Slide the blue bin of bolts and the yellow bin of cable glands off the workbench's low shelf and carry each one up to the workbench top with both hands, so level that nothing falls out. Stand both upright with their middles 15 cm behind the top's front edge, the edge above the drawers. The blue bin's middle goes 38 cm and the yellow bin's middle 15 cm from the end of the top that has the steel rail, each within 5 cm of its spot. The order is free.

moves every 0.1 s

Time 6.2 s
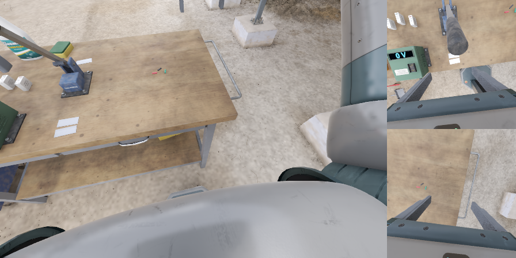C559 R513553403500600500598500521128e575500345 L388549314500600500598500521128e365475232 E488559

R501499499 L501499499
R501494498 L502494499
R502487497 L502487499
R503478488 L507481497501500501500
R506472476 L514478495503499501500
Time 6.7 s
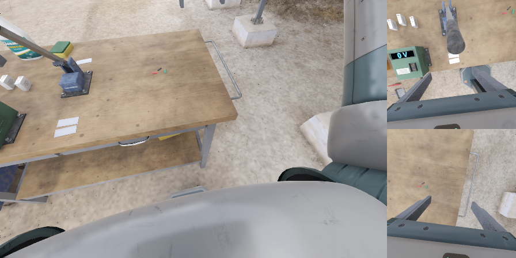C559 R514548401500600500598500521128e575498344 L389545314500600500598500521128e366474231 E488559

R509470460500499500500 L522480492504499501500
R512471448 L529485489505498501500
R513474440500498500500e535480481 L533491488505498501500e504495492
R513478436499498500494e535481480 L535495488506498501494e500501494
R511480434e532483479 L534497489506498501500e501500495
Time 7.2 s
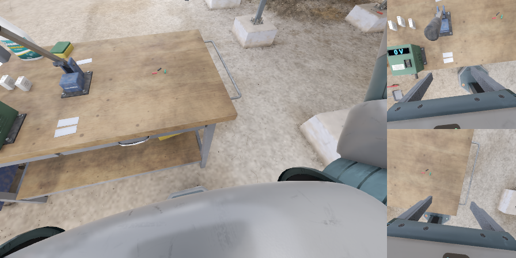C559 R518537378500600501597500523122e588490337 L401540310498600508597500524122e368471226 E488559

R509483433499499500492e529485480 L534498489506498501492e506494494
R508484432499499500500e525485481 L535498488506498501500e510490493
R507486432499498500490e522486481 L536497487506498501490e506494497
R505487431e518486481 L536497487506498502500e504496499
R503488431498498500488e514485481 L534497488506498501488
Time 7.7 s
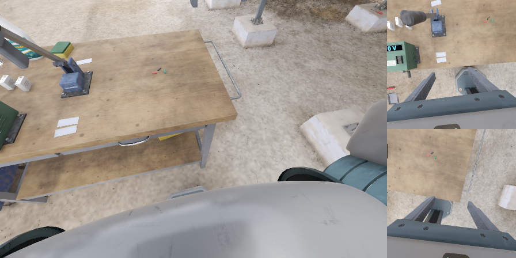C559 R520531349500600501597499525092e599483327 L416539305494598517596501527092e371469223 E488559

R501489431e511484481 L534497488506498501500e509492501
R500490431498499500485e508483481 L534497488506498501485e509492503
R499492431499499500500e505483481 L535497488506498501500e507494507
R498493431499498500488e502482481 L534497488506498501488e508493509
R497494434e499481481 L532496488505498501500e509492509
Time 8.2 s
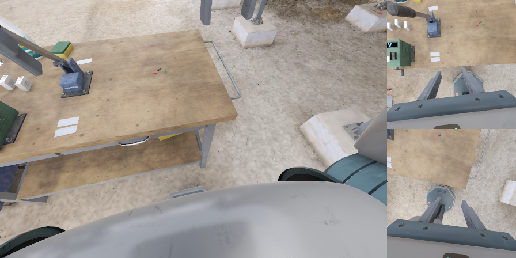C559 R519527319500600501596499527065e603475318 L431538300491596526595500530065e375465224 E488559

R496494438499498500495e496482482 L530496489505498501495e509492510
R496496448e495485485 L525497491504499501500e509493509
R497497461e496489488 L519498493503499501500e509493506
R498498475e497493493 L512499495
Re499497497
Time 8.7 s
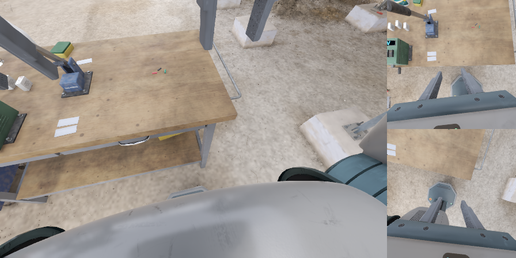C559 R518526302500600501596499528060e601468311 L440537297489594531595501532060e379461227 E488559

hold
hold
R500499499499500500500
hold
hold
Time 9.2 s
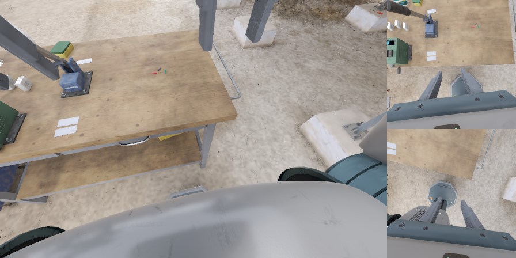C559 R518526301500600499596500528060e601468311 L440537297489595531595500532060e379461227 E488559

L501498498
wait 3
L501499499
hold
L499498498501499500500
L497498498
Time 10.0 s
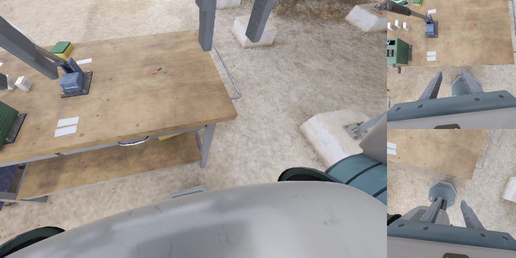C559 R518526301500600499596500528060e601468311 L440537297489594531595500532060e379461226 E488559

L494497497501498499500
L492496497501498499500e496503490
L490495497502497499500e497503487
L488495496502496499500e496503485
L486494495502495499500e495505484
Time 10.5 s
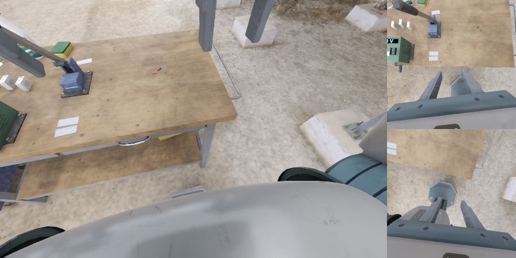C559 R518526301500600499596500528060e601468311 L436535296489594533593498536060e377463221 E488559

L484494494503494499500e494507481
L482493494503494499500e493509479
L480493493503494498500e491511477
L479493492503493498500e491512476
L478494490503493497500e490514475
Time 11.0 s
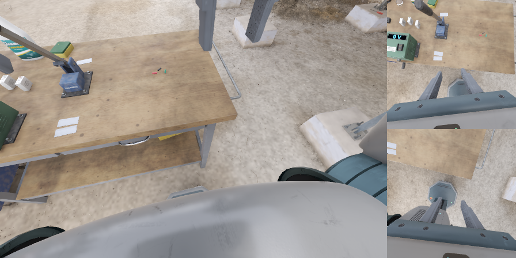C559 R518526301500600499596500528060e601468311 L427533293489593536589493545060e374467212 E488559

L478495489503492497500e490515474
L477495488503492496500e489518473
L477496488503492496500e488520472
L476497487504493496500e487523472
L477498486504493495500e487525473
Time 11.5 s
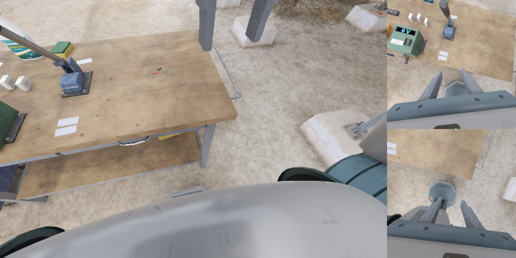C559 R518526301500600499596500528060e601468311 L417531289491592539583486553060e368476199 E488559

L478499486503493495500e487526473
L478501486503493494500e487529475
L479503486503494494500e486532477
L481505487503495493500e485534479
L483507487502496493500e485535482
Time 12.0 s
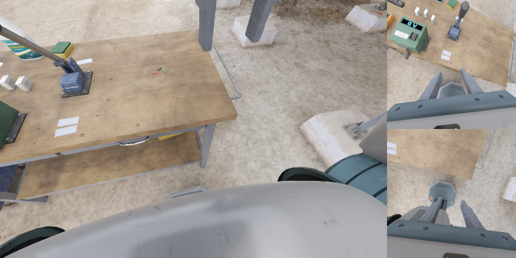C559 R518526301500600499596500528060e601468312 L407533283497590543575474560060e361490188 E488559

L484508488502496492500e485537485
L487510489502497492500e485538488
L489511491502498492500e484540492
L491512492501499493500e484539496
L494513494501500493500e485538500
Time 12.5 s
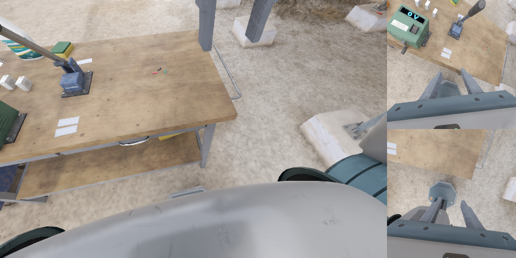C559 R518526301500600499596500528060e601468312 L401538279507589545569463562060e354508183 E488559

L496513496501501493500e485538503
L499514498501502493500
L501514500500504493500
L503514502500505494500e486534517
L506513503500505495500e487531521
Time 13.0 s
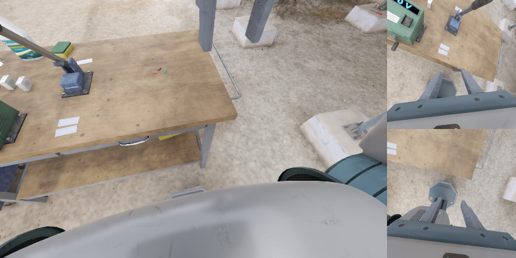C559 R518526301500600499596500528060e601468312 L400544279518587546568455559060e347525187 E488559

L508512505500506496500e486531525
L509511505499507497500e487527529
L511510507499508498500e487523532
L512509508499508499500e488520534
L514508508499508500500e490515536
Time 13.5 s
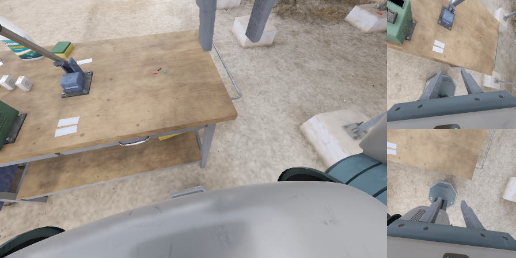C559 R518526301500600499596500528060e601468311 L404549282527586542572453551060e342537198 E488559

L514506508498509501500
L514505508498509502500e493509538
L514504509499509503500e495505536
Re499500501 L515503508499509504500e496499534
L515502507499509505500e497496534
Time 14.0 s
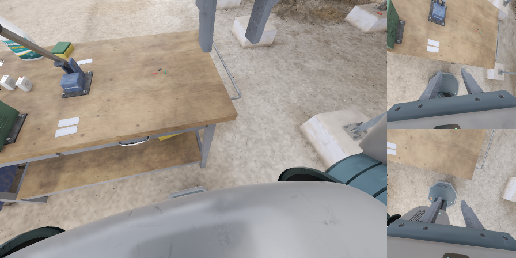C559 R518526301500600499596500528060e601468311 L410552286530588536580456542060e339540214 E488559

L514501507498509506500e498492535
L513500507498508506500e500489535
L512499506498508507500e501487534
L511498505499507507500e503485531
L510498504499507508500e503483527
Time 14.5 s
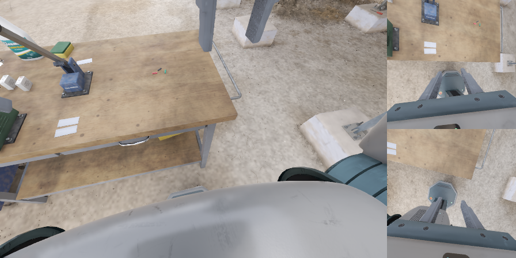C559 R518526301500600499596500528060e601468311 L415552289524592530588466532060e339536229 E488559

L509498504499506508500e504482525
L508497503499505509500e505479524
L507496503499505509500e506478522
L506496503499504509500e506478520
L505496502499504509500e507478518
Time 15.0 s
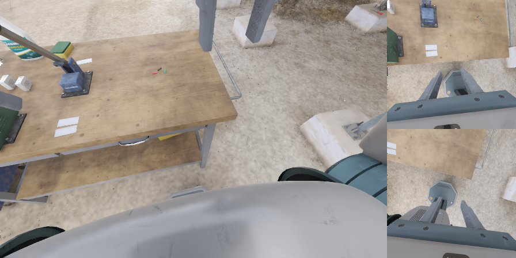C559 R518526301500600499596500528060e601468311 L418551291514595527594479526060e341527238 E488559

L504496502499503508500e507479515
L503496501499503508500e507480513
L502495501499502508500e506481512
L502495500500502507500e508481510
L502495500500502507500e506483508
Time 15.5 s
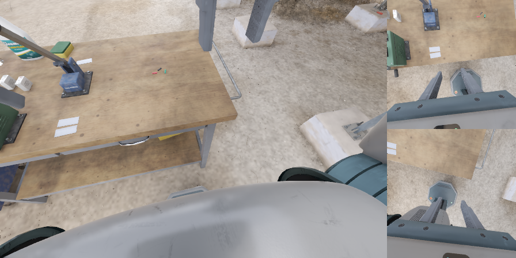C559 R518526301500600499596500528060e601468311 L418549292504597526597490522060e344518244 E488559

L501496500500501506500e506484505
L501496500500501506500e506486507
L501497500500501505500e505488505
L501497499500501504500
L500497499500500503500
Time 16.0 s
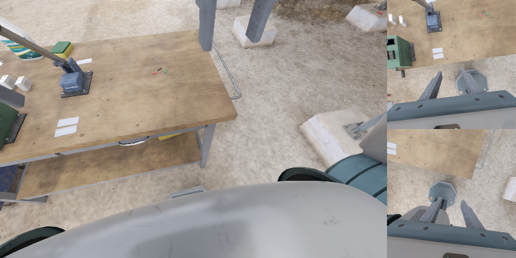C559 R518526301500600499596500528060e601468311 L418548292497597526598498521060e346511246 E488559

L500497499500500502500
L501498499500500502500
hold
hold
hold
hold
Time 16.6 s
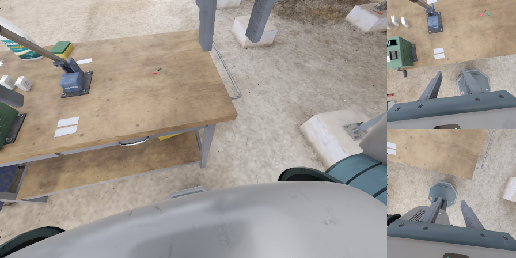C559 R518526301500600499596500528060e601468311 L418548292495596526598500521060e347510247 E488559

E507491
E525467
E550436
E570409
E577400
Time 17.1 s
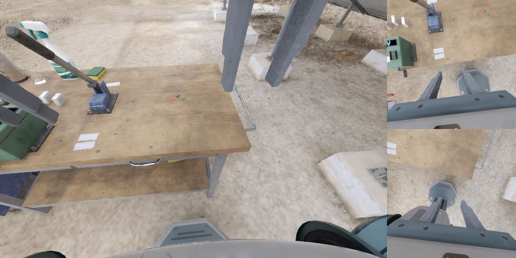C547 R529530294500600499599500512060e613472290 L429552302499596526600500504060e351514270 E497547

E567413
E544443
hold
hold
hold
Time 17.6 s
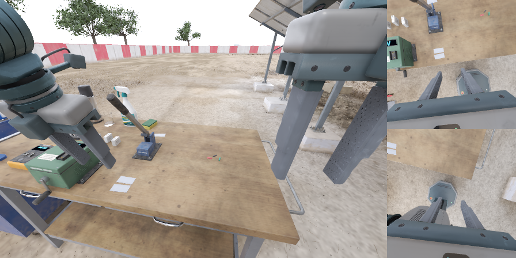C529 R543537283500600499599500488060e624479260 L448559314505596526598500481060e365521301 E511529

hold
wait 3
R501502498 L501501499
R501505498e500506500 L501505499e500504498
R501510499e500511500 L500510499e500509498
R501515499e500517500 L500514499e500515499
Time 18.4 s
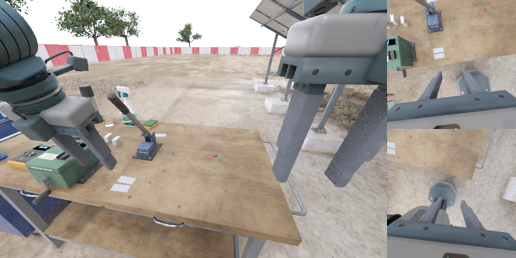C529 R544537283500600499599500488060e624478259 L448559315505597526598500481060e365520301 E511529

R500519499e500521501 L501518499e500520500
R500524499e500525502 L501523499e500524501
R500528498e501527502 L501527499e500527501
R501530498e501528503 L501530498e499529501
R501530498e501528502 L501529498e500528501
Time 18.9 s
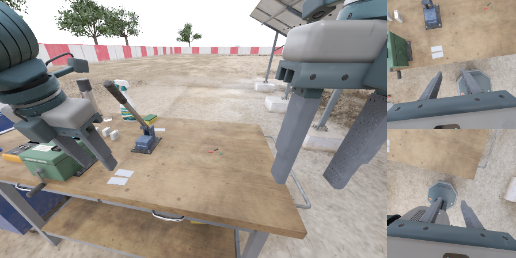C529 R544539283500600499599500488060e625478260 L449560314505596526598500481060e365520301 E511529

R501527499e501528502 L501527499e500527501
R501525499e500527501 L500525499e500527501
R501524499e500527501 L500524499e500526501
R501525498e500527501 L500525499e500526501
R500525498e500526501 L501524499e501526501
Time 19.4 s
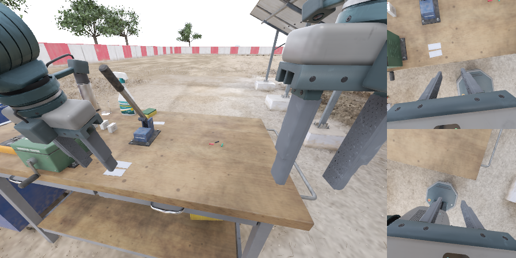C529 R544539283500600499599500488060e625478260 L448561315505596526598500481060e365521301 E511529

R500525498e500526501 L501525499e500526501
R500524499e500526501 L501524498e501525501
R501525499e501527501 L501525498e500526501
R501525499e501527501 L500524498e500526501
R501525499e500526500 L500524499e500526501
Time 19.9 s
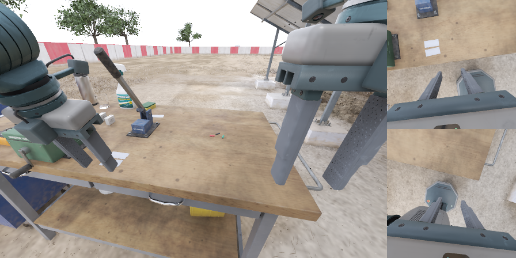C529 R544539283500600499599500488060e625478260 L448561314505596526598500481060e365521301 E511529

R501525499e500526501 L500525499e500526501
R500525499e500526501 L501525499e500525501
R500524499e500526501 L501524499e501525501
R500525499e500526501 L501524499e501526501
R501526498e501527501 L500525499e500526501
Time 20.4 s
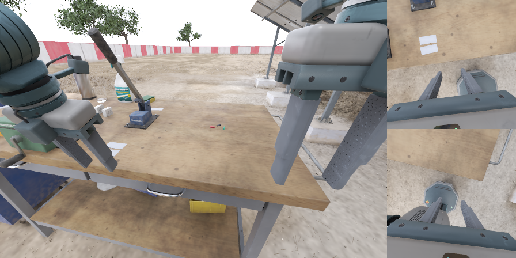C529 R544539283500600499599500488060e625478260 L449561315505596526598500481060e365520301 E511529

R501525498e501526501 L500524499e500526500
R501524499e501526501 L501524499e500525500
R500524499e500526501 L501524499e501525501
R500524499e500526500 L501524499e501526501
R501525499e500527500 L500525499e500527501
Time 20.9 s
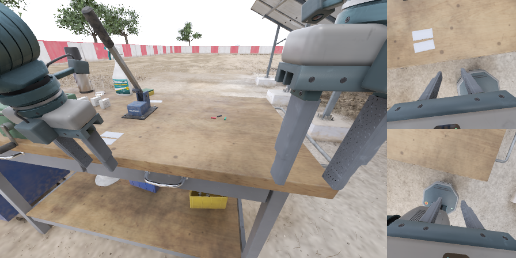C529 R544539283500600499599500488060e625478260 L449561315505596526598500481060e365520301 E511529

R501525499e500527500 L500525499e500527501
R501526499e501527501 L500525499e500527501
R500525499e500526501 L501525499e500526501
R500525499e500526501 L501524499e500525501
R500524499e500526501 L501523499e501525500
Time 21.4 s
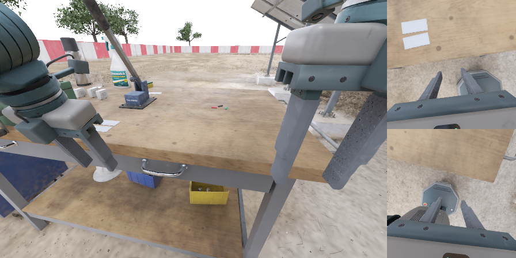C529 R544539283500600499599500488060e625478260 L449561315505596526598500481060e365521301 E511529

R501521498e500526500 L501521499e501524500
R501517498e500523499 L500517499e501522500
R501512499e500517499 L500512499e501516500
R500508499e500510500 L500507499e501510501
Le501504501
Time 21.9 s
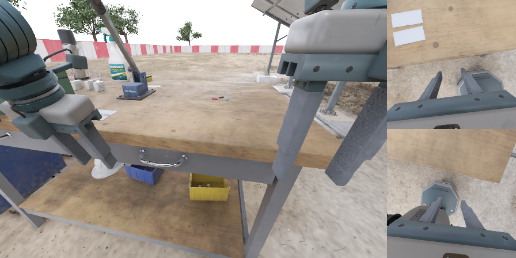C529 R544537283500600499599500488060e624479260 L448559315505596526598500481060e365521301 E511529

hold
R501500499
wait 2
R501501499 L501500499
R500503499e500505501 L501503499e501503501
R500507499e500509501 L501507499e501508501
